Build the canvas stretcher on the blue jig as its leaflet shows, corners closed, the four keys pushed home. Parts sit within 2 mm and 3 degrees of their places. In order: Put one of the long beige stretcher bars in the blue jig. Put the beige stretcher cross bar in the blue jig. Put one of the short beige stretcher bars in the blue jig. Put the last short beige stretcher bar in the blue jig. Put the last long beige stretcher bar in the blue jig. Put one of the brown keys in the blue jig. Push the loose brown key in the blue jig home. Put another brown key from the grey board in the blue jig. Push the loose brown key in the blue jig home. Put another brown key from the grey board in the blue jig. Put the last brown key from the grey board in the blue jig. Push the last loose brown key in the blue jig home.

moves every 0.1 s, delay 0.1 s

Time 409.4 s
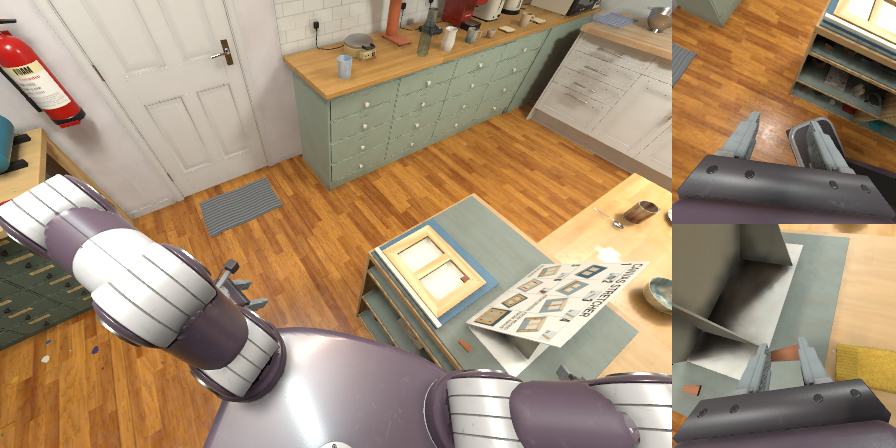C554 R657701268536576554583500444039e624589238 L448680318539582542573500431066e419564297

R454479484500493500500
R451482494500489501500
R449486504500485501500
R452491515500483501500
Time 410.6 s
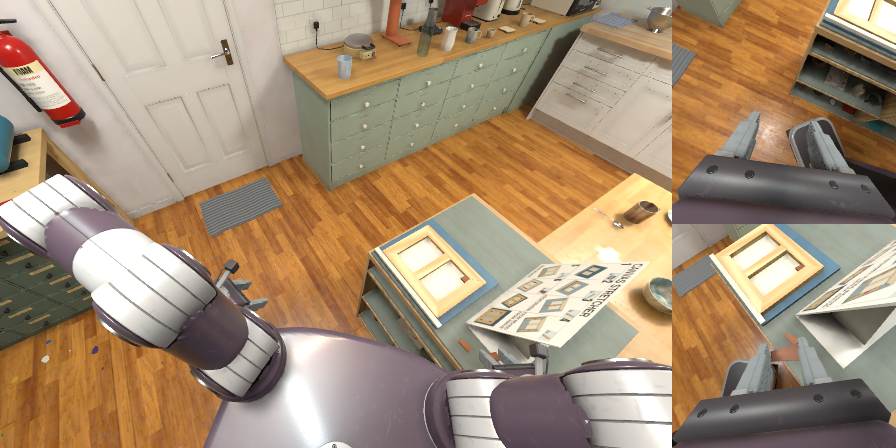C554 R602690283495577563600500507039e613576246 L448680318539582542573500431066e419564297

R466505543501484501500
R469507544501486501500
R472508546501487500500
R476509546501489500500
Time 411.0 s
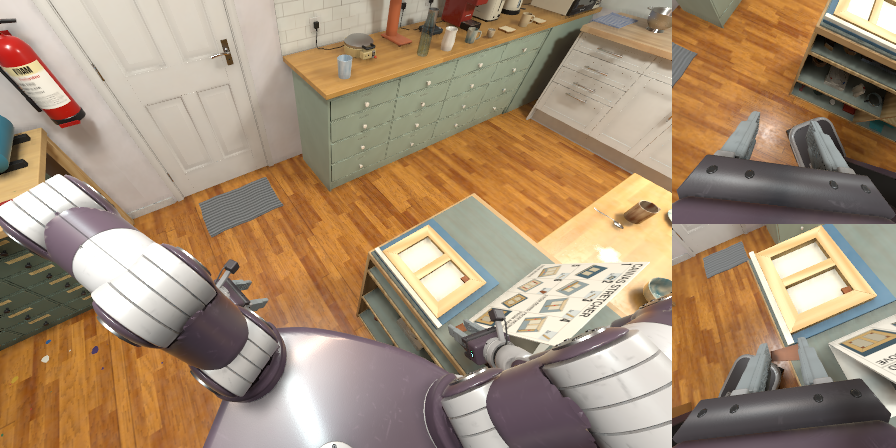C554 R587692301479577560595501532039e608579270 L448680318539582542573500431066e419564297

R479510548501491500500
R482511549501493500500
R485512549501494500500
R488513548501495500500
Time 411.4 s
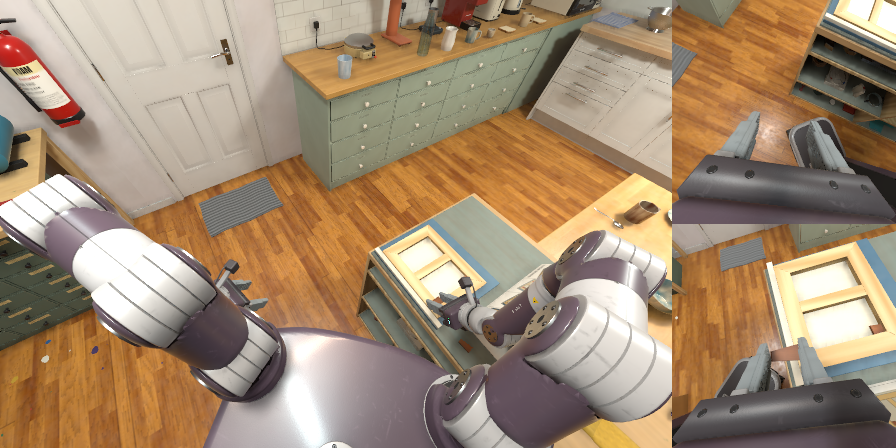C554 R577698322471577557589501545039e596584291 L448680318539582542573500431066e419564296

R489514549501496501500
R491514550501497501500
R493514549e485519526
R495515549e486521524
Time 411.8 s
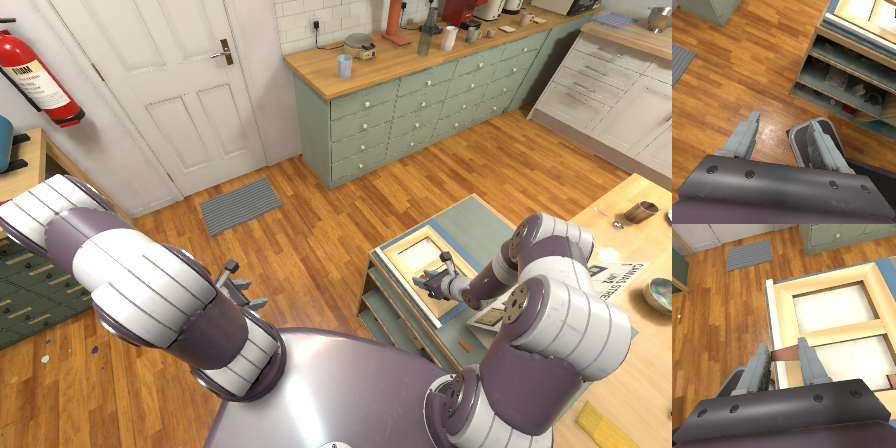C554 R573705343466577555586501551039e588591304 L448680318539582542573500431066e419564296

R497516549501500499500e488522523
R498515548e489524520 Le500500499
R498513543
R498509533
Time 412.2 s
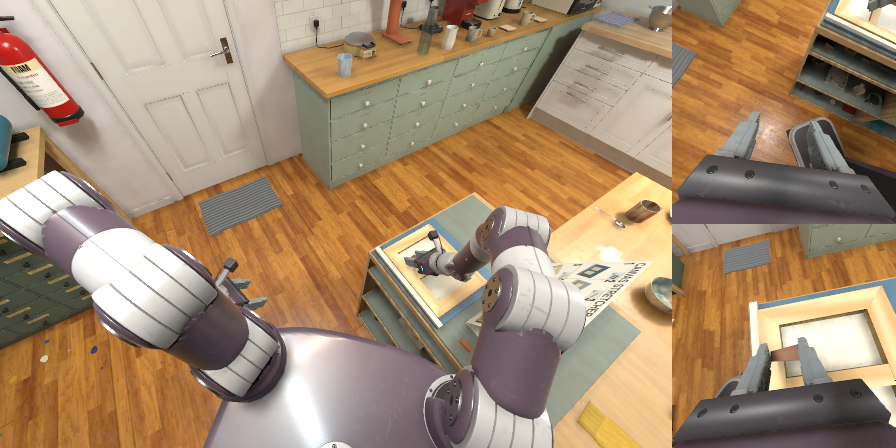C554 R571711365466577554585501552039e583599314 L448679317539582542573500431066e420562296

R499506523
R500503513
R500501507
hold
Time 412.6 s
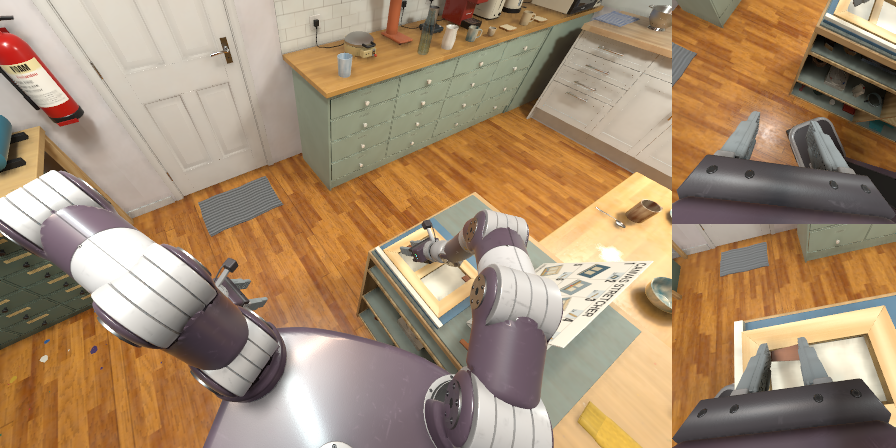C554 R570714376467577555586500552039e580606317 L448678317540582542573500431066e420562295

hold
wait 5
R501499499
R502499499
hold
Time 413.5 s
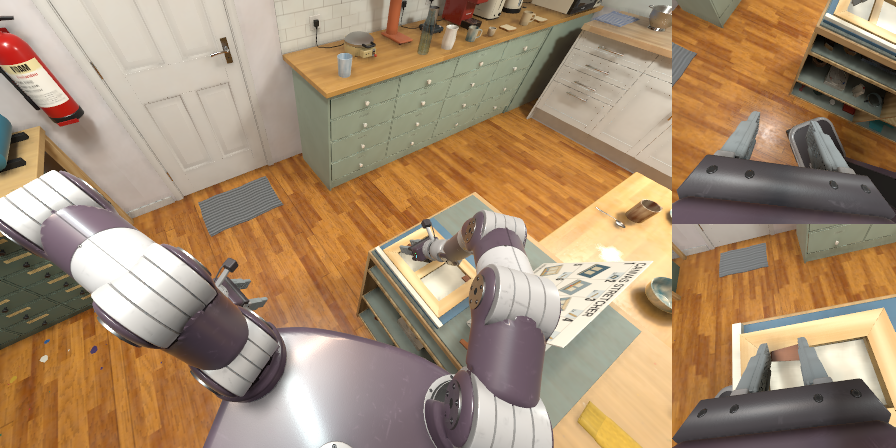C554 R570714377467577555586500551039e580606318 L448678317540582542573500431066e420562296

hold
hold
R502505497500500501500
R503511496
R503512497
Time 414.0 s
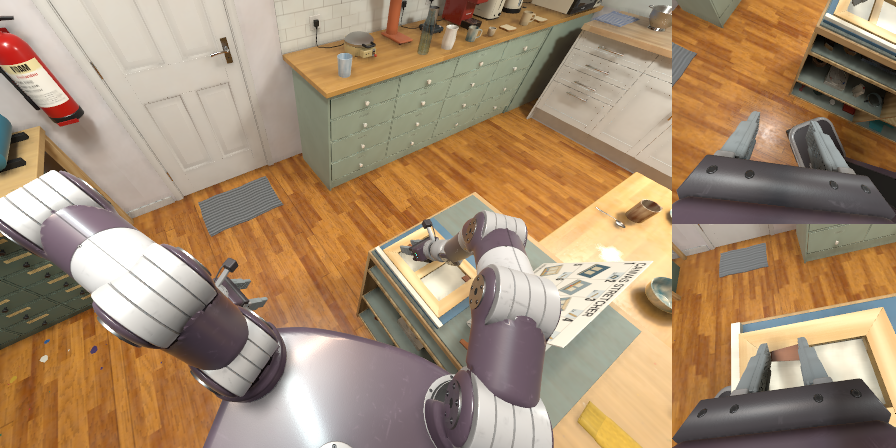C554 R571715376467577555586500551039e581607318 L448678317540582542573500431066e420562296

R501510499500500500500
R499508500
R499505500
R500502499
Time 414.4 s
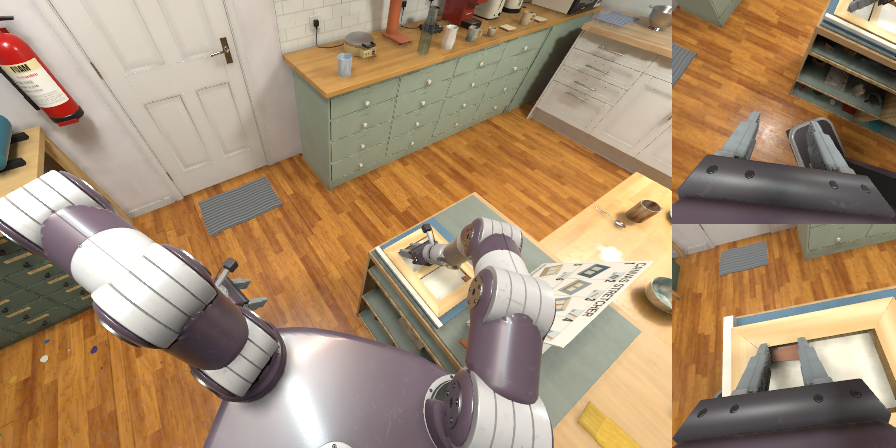C554 R571720376466577554586501552039e581612318 L448678317540582542573500431066e419562296

R500500499
hold
hold
R499499499
R499499499500500500514
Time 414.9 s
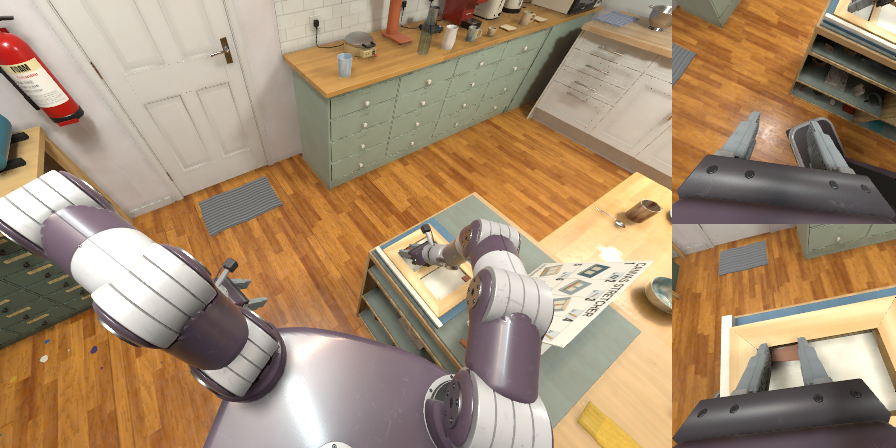C554 R571721376466577555586501552039e581613318 L448678317540582542573500431066e419562296

R499499499500500500506
R500498499
R500493499
R500488499500499501500
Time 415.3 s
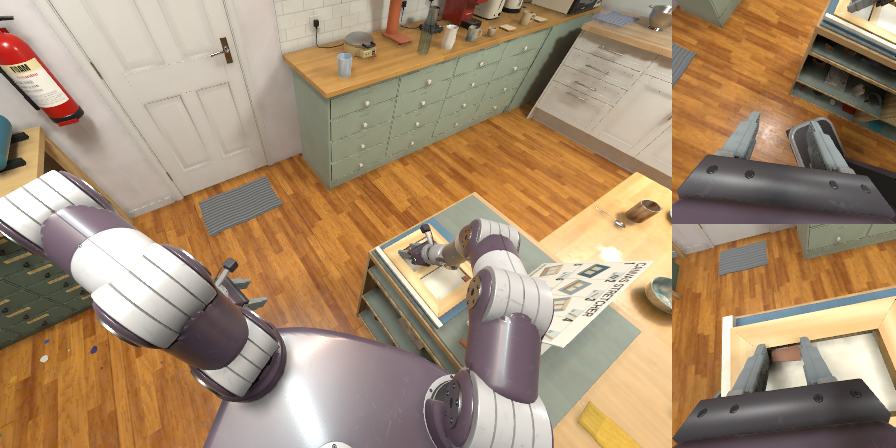C554 R571721376466577555586501552045e581613318 L448678317540582542573500431066e419562296

R501490498501496506500
R502496498503493510500
R503500498503491513500
R503500498503491513500
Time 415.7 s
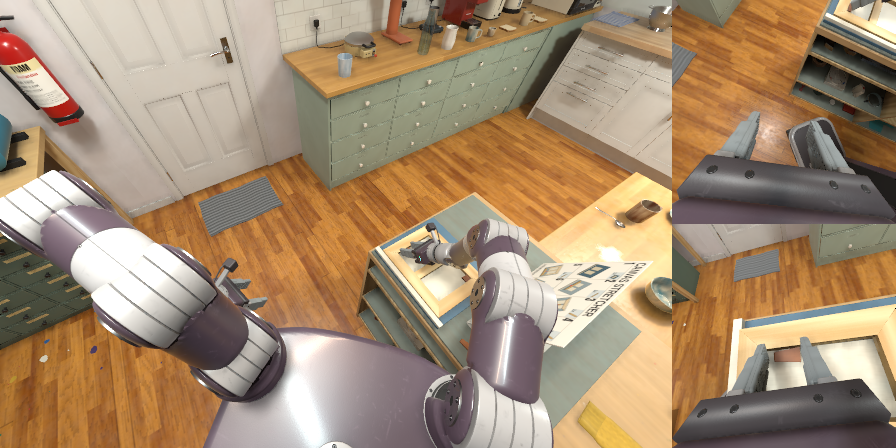C554 R571718376455571554581508558045e585613317 L448678317540582542573500431066e420562296

R502499497503493510500
R501499497502495506540
R501499498501498503540
R500499499501500501540
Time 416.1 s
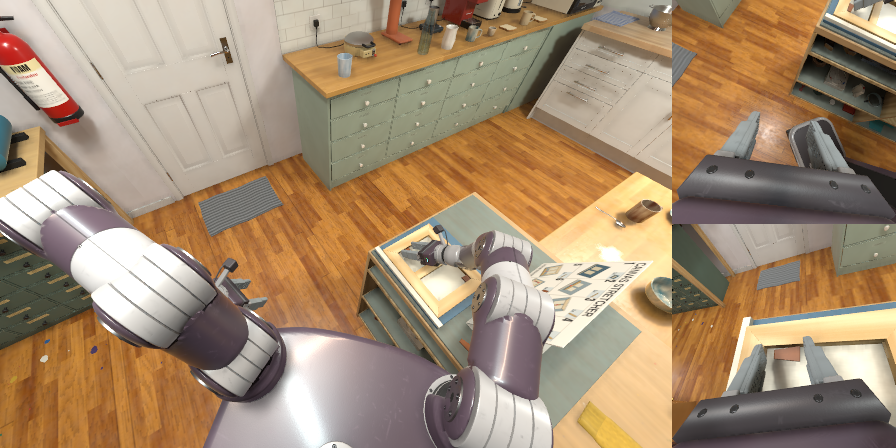C554 R572718375441563550574517566068e590621315 L448678317540582542573500431066e419562296

R500499499501500500511
hold
hold
R499500498
R493502493
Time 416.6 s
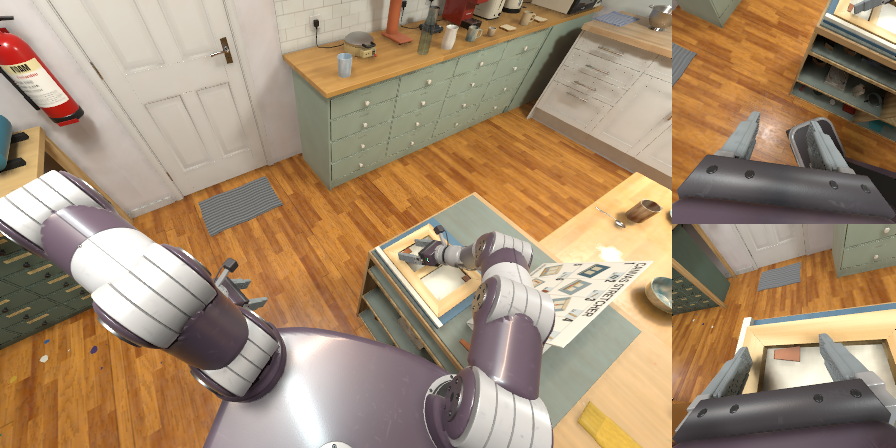C554 R572718375441562551574516566094e591621315 L448678317540582542573500431066e419562296

R487503488
R487502489
R489501491
R488501492500501500500
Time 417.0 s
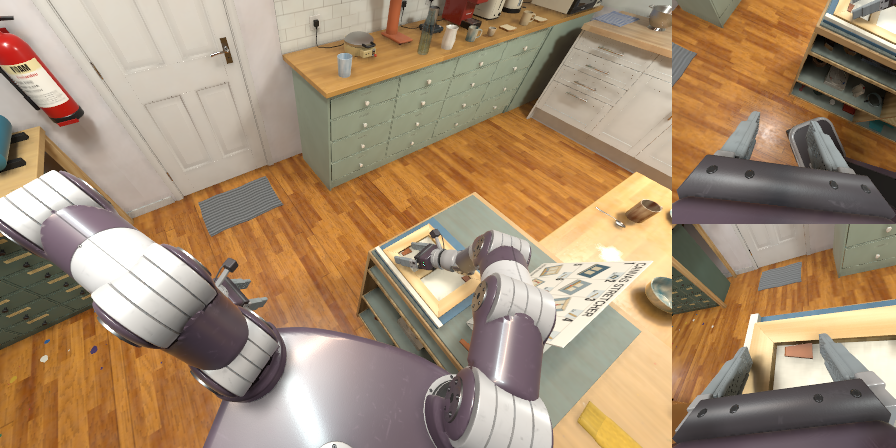C554 R568719372441562551574516566094e589620315 L448678317540582542573500431066e419562296

R487501493500502499500
R488501495501503498500
R490502497501504497500
R492502497502505497500
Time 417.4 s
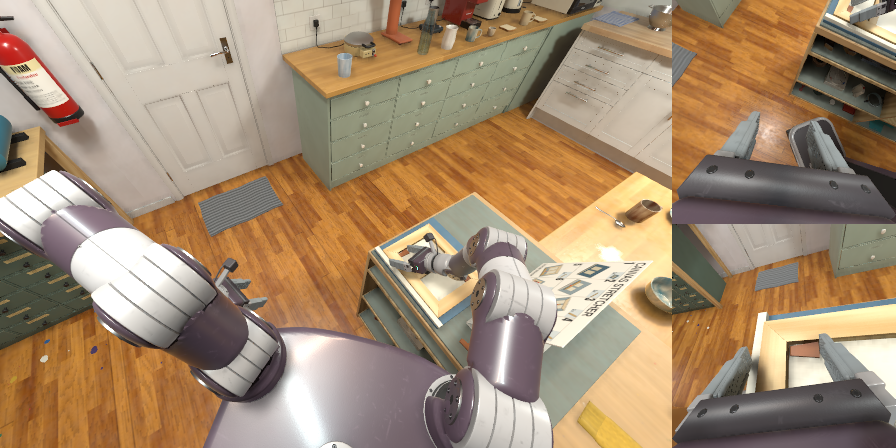C554 R563719370445563555577512563094e585617316 L448678317540582542573500431066e419562296

R493502497502505497500
R494501499502504497500
R495502499502504497500
R496501499502504497500
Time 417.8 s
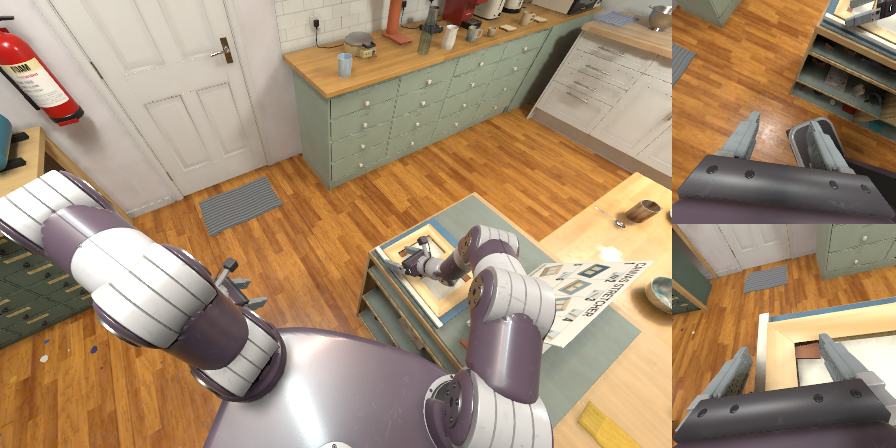C554 R560720369453564561582506557094e581616316 L448679318540582542573500431066e420562296

R495501498501504497500
R495501497
R495500496500501500500
hold
